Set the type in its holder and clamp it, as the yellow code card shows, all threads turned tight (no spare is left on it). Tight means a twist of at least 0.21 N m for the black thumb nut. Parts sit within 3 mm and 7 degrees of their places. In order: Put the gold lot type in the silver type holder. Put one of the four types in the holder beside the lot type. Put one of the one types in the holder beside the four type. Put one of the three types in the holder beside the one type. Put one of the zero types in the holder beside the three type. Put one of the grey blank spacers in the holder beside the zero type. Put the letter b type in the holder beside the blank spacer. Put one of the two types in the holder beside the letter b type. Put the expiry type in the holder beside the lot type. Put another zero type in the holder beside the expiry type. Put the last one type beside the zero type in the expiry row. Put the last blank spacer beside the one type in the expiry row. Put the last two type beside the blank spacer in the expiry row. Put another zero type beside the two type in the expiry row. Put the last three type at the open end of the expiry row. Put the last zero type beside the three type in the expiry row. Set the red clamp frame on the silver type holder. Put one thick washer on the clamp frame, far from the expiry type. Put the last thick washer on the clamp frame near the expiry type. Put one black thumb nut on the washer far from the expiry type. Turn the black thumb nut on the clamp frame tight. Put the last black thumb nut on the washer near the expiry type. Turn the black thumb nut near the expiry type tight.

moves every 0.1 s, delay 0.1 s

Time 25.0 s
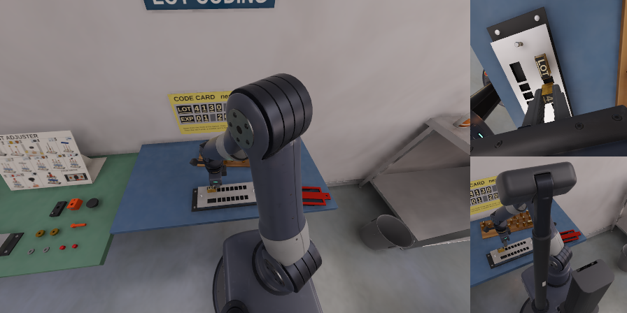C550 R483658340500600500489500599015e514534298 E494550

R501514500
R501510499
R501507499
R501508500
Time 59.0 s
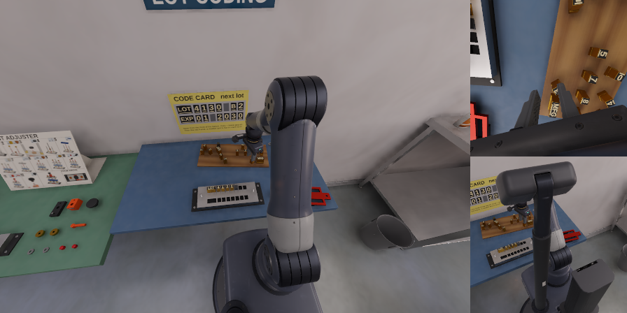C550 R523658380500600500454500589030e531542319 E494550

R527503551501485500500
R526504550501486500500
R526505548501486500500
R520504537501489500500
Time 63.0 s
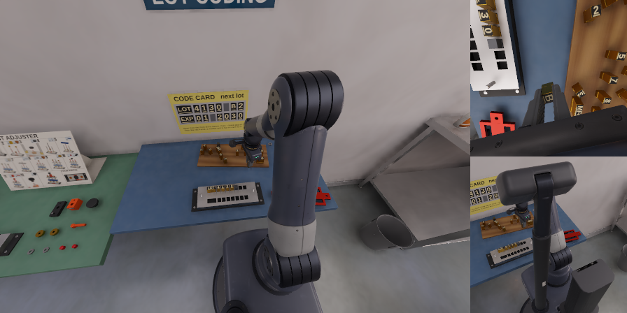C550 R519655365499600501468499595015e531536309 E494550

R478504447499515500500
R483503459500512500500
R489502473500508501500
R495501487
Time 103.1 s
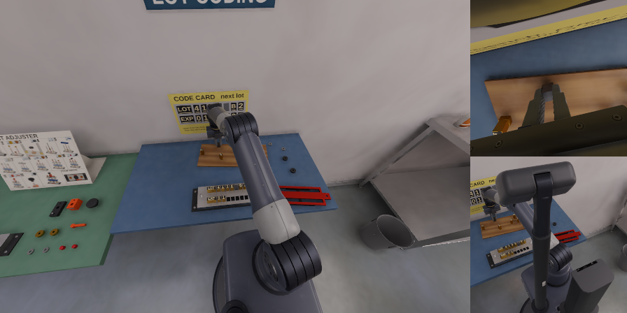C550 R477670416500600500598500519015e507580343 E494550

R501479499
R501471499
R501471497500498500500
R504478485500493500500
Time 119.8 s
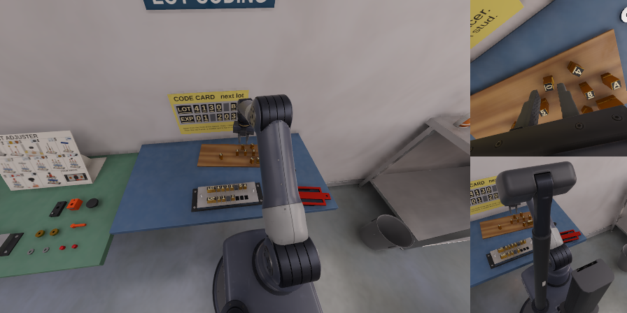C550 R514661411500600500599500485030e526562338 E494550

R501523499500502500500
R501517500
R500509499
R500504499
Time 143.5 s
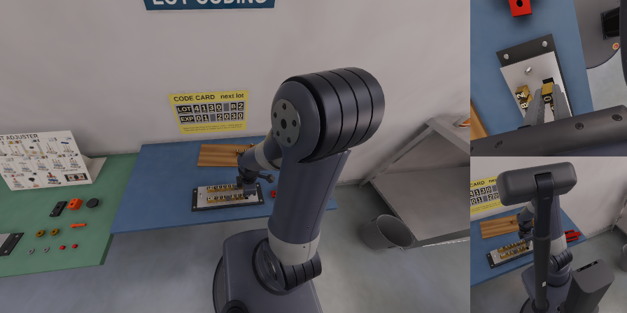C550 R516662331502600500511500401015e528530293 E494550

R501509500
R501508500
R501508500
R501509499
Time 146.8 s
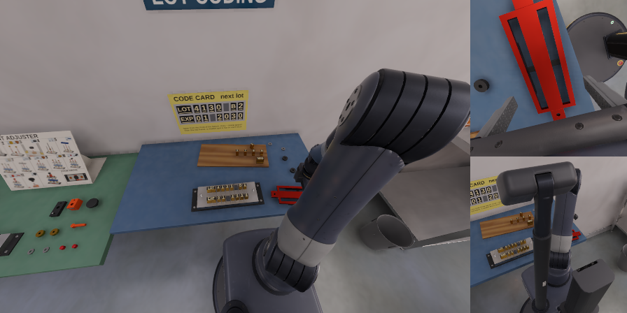C550 R575659335499600501498501400110e553530293 E494550

hold
hold
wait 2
R499500500
hold
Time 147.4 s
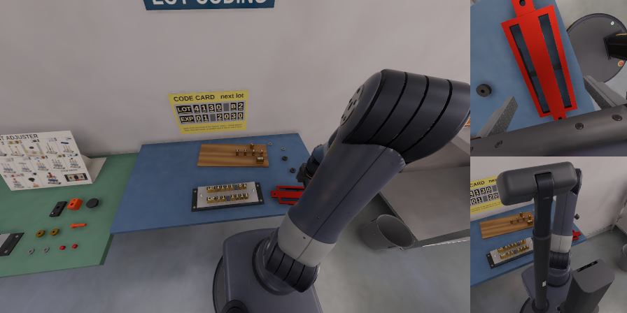C550 R577659335500600500497500400110e554531293 E494550

hold
hold
R501510501
R501520501
R501527501
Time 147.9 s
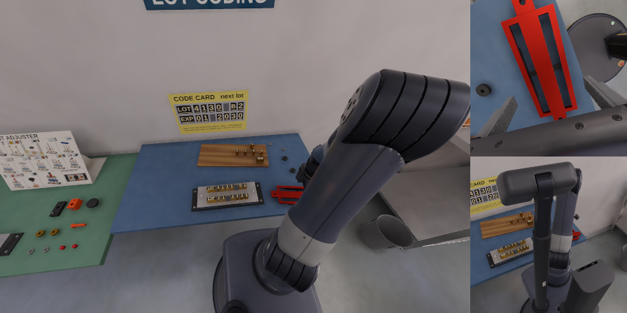C550 R577660335500600501497501400110e554531295 E494550

R500527500
R500522500
R500514500
R500507500
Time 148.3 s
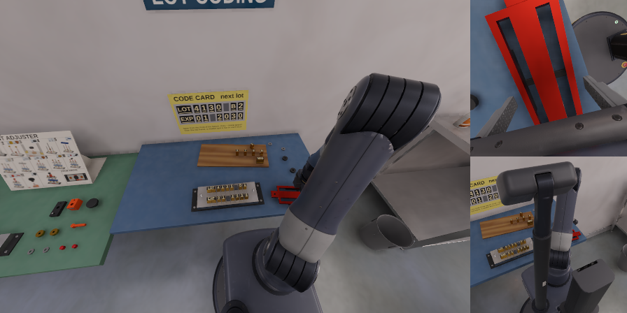C550 R577672335500600500497500400110e560536304 E494550

R500503499
R500501499
hold
R500500500500501500460
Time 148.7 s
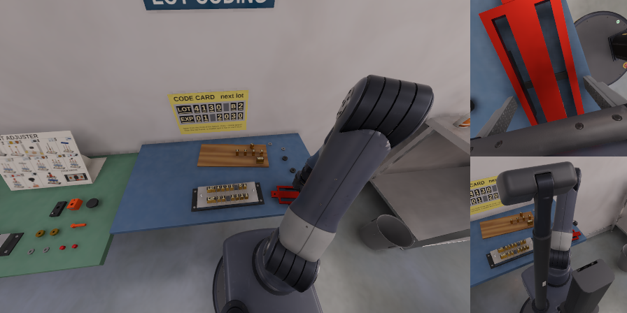C550 R577674335500600501497500400110e561538306 E494550

R500500500500501500460
R500499500500500500460
hold
hold
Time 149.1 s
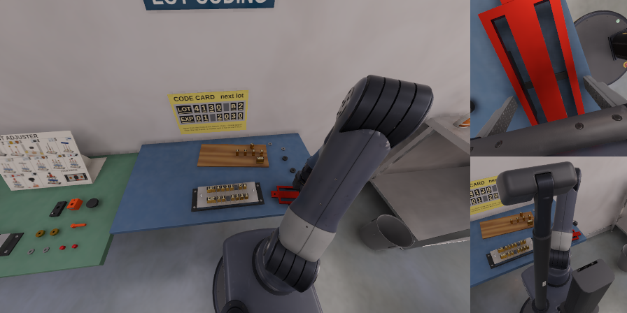C550 R577674335500600500497500400110e561538306 E494550

hold
R500500499500500500460
R500500499500500500460
R500500499500500500490
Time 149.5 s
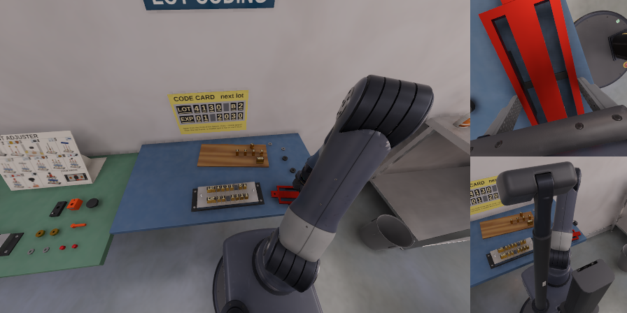C550 R577674335500600500497500400092e561538306 E494550

R500500499500500500490
R500500500500500500490
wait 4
R500490500
R500480500
R500471500
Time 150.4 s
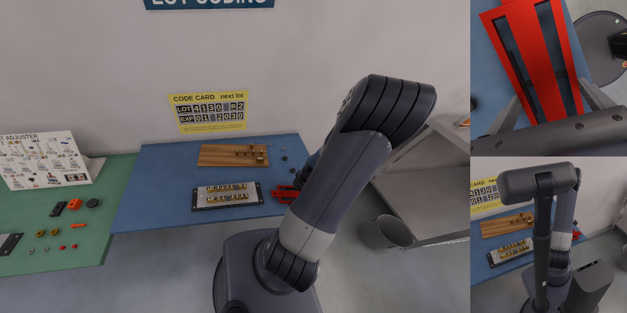C550 R577671335499600500497500400092e560537305 E494550

R499467500
R492475500
R483485499500499500500
R471493499500498500500
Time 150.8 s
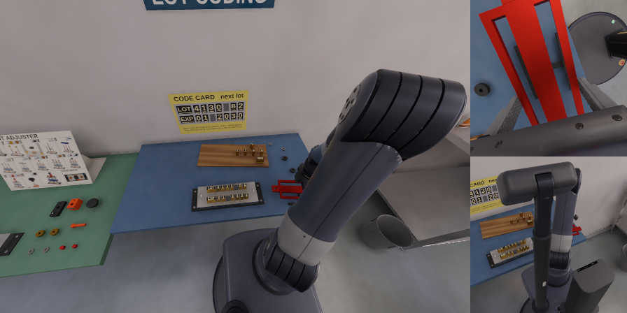C550 R574660335500600500497500400092e554531295 E494550

R462494500500498500500
R457495500500498500500
R457495500500498500500
R456496499500498500500
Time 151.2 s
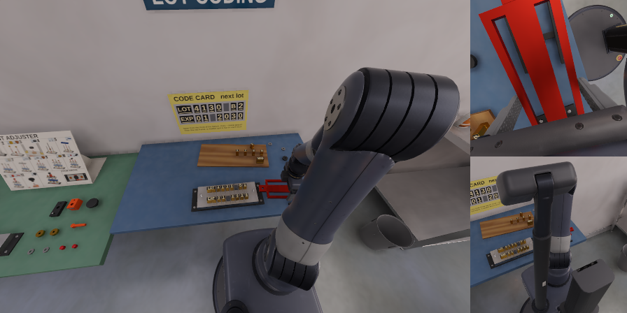C550 R560658335500600500500500400092e546529291 E494550

R456497499500498500500
R456497500500498500500
R457498500500498501500
R457499500500498501500
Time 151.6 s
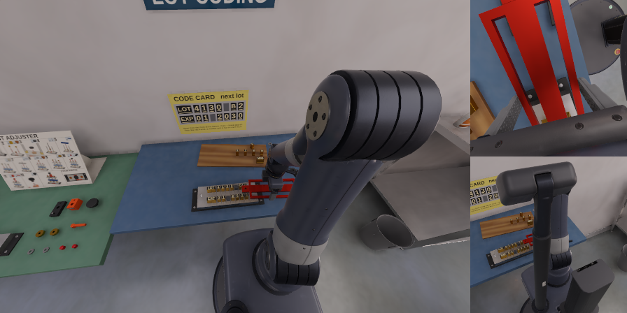C550 R539657335501600500503500400092e539528289 E494550

R456500500500498500500
R455500500500498500500
R456501500500498501500
R456502500500498501500
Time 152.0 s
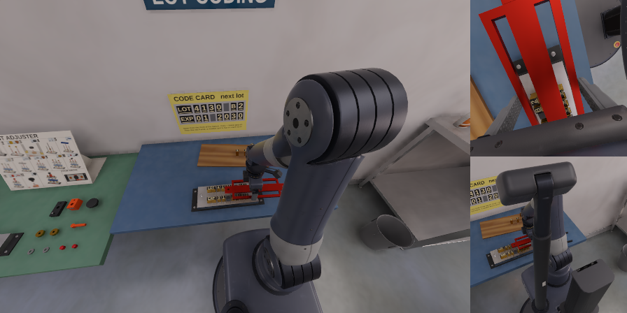C550 R519657335501600500506500400092e532528289 E494550

R457503500501498500500
R456503500501498500500
R457503500500498501500
R462503500500498501500
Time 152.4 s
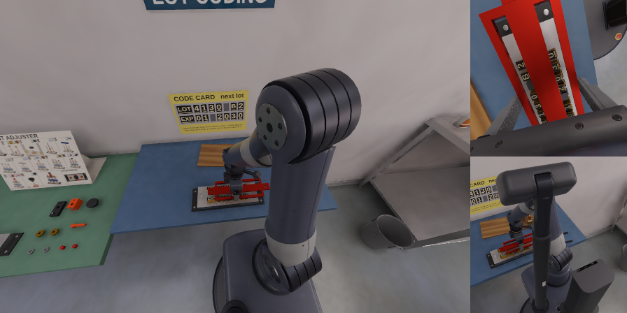C550 R503658335501600501509501400092e524530292 E494550

R470503500500498500500
R483504500
R493504500
R499503500
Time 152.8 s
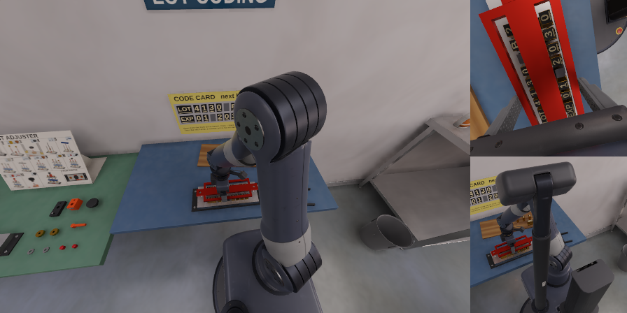C550 R490661334501600501512501401092e517532295 E494550

hold
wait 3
R501498500
R502498500
hold
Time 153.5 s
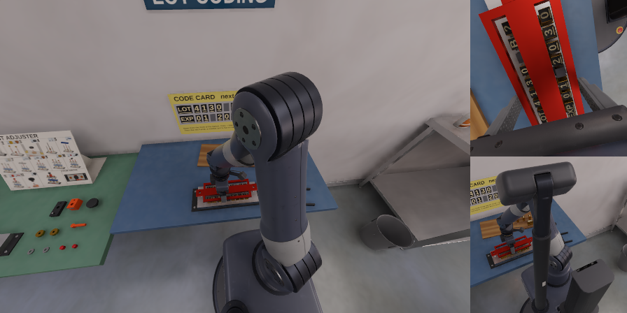C550 R489661335500600501512501401092e517533296 E494550

hold
hold
R501501499500500501500
R502503499
R502504500
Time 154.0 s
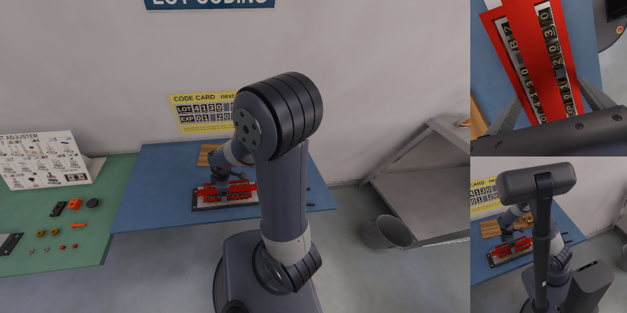C550 R490662334500600501512501401092e517533296 E494550

R501504500
R501506500
R501506499
R501503499
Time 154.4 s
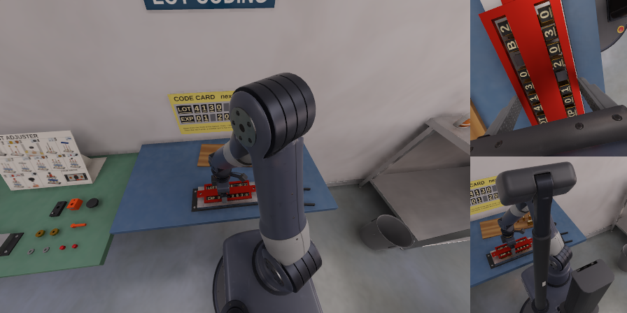C550 R490665335500600501512501401092e516534298 E494550

hold
hold
R501504500
R501509500
R501509500
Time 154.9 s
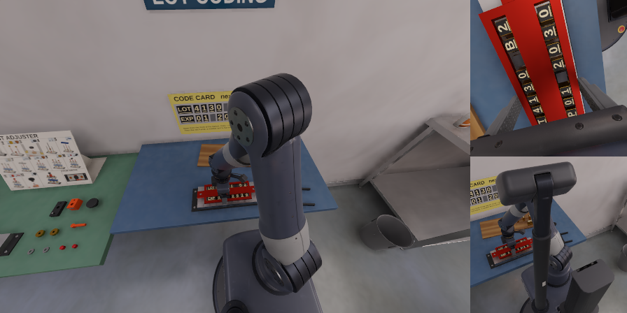C550 R490666335499600501512501401092e515535300 E494550

R501506500
R501504499
R501502499
hold
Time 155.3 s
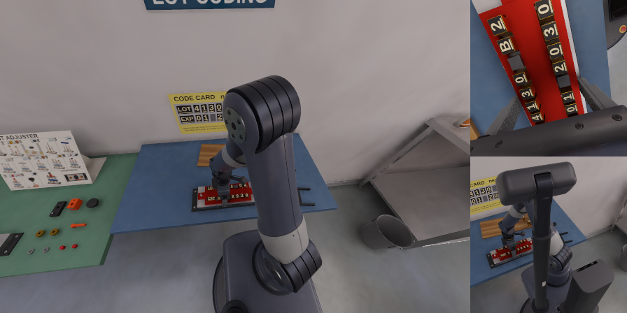C550 R490670335499600501512501401092e513537302 E494550

hold
R501500500500500500514
hold
hold
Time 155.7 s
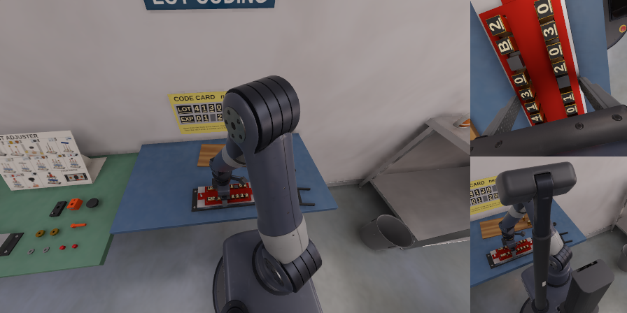C550 R490670335499600501512501401097e513537302 E494550

hold
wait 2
R501491500
R501482500
R503478502
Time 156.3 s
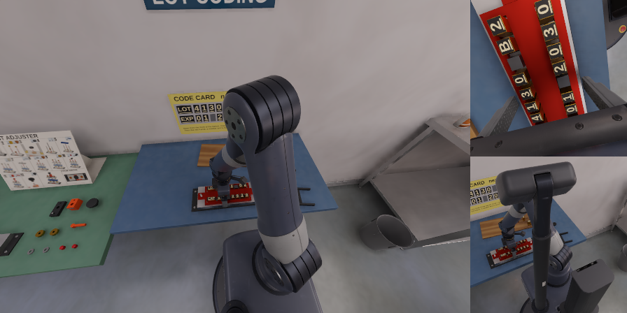C550 R490669334499600500512501401106e513536301 E494550

R507480505500500500460
R519486516500500500460
R531493527500500500460
R539496535500500500460
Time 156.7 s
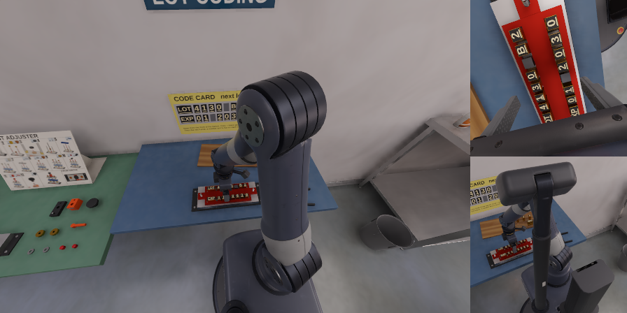C550 R494661338499600501512501401095e519533297 E494550

R544496538500500500460
R546496540500500500461
R545497540
R545497540
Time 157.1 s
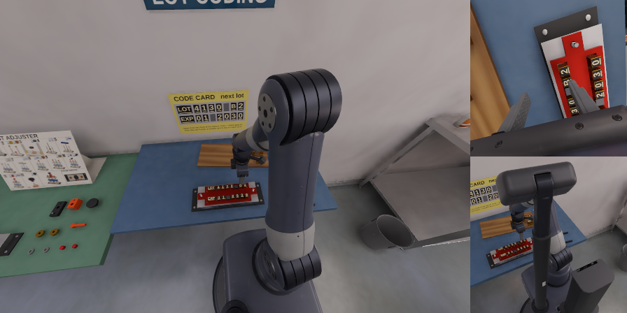C550 R511659354499600500511500401059e527534304 E494550

R545498539
R546499540
R545500540
R545501540
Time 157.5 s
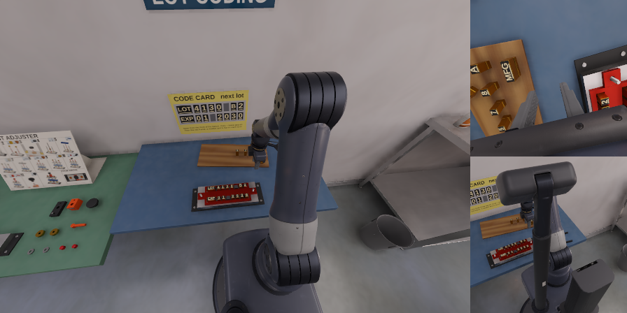C550 R531658371499600500511500401038e535539314 E494550

R544502539
R545502540
R544502539
R544503539
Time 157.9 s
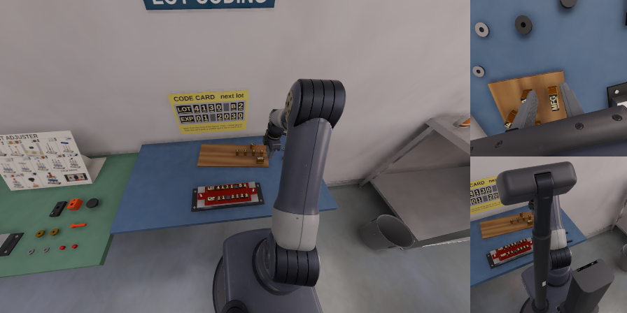C550 R550659389499600500511500401038e544547324 E494550

R543504538
R542504537
R538505533
R527509522
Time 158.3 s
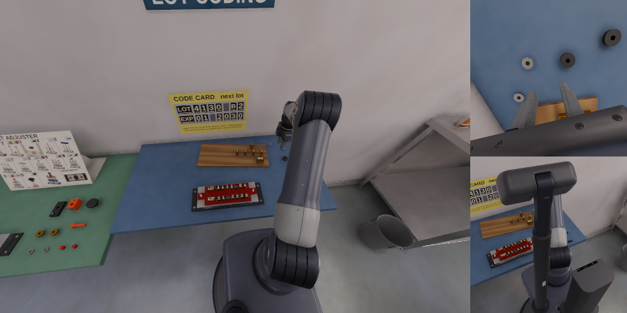C550 R569660406499600500511500401038e553559335 E494550

R514513511
R505516504
R501517501
R499510499
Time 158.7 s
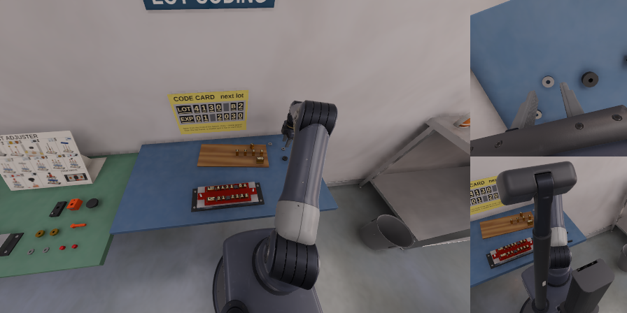C550 R576666413500600500511500401038e558569341 E494550

R499503499
hold
hold
hold
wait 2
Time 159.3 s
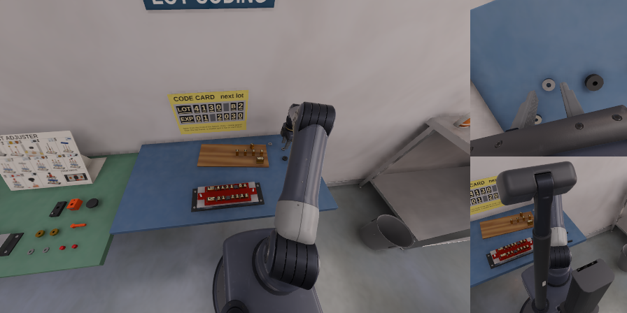C550 R576669413500600500511500401038e558570341 E494550

R499499498
hold
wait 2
R500509499
R500518499
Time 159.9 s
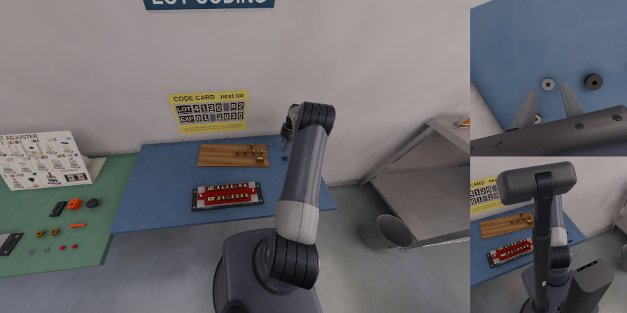C550 R576669413500600500511500401038e558570341 E494550

R500519500
R500513499
R500507499
hold
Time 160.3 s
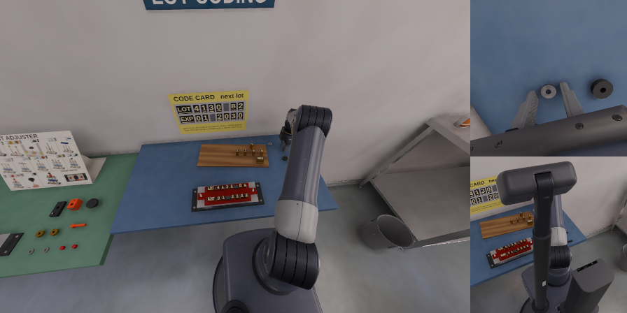C550 R576676413500600500511500401038e558573343 E494550

hold
R500500499500500500462
hold
hold
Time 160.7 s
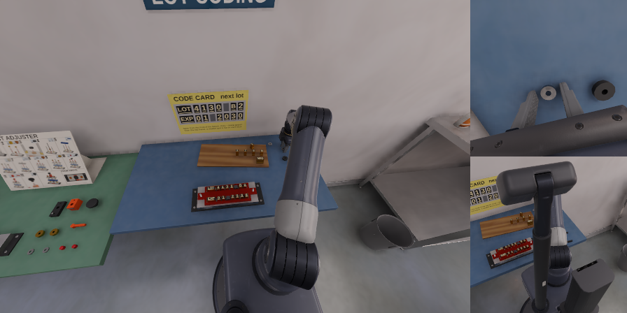C550 R576677413500600500511500401034e558574344 E494550

hold
hold
hold
R501490499
R501479499
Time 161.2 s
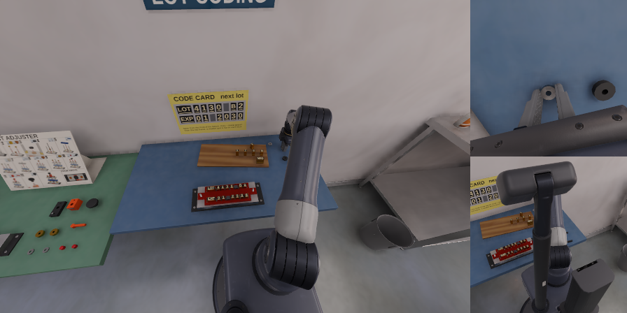C550 R576677413500600500511500401023e558574344 E494550

R500468500
R499465498
R496471494
R490482486
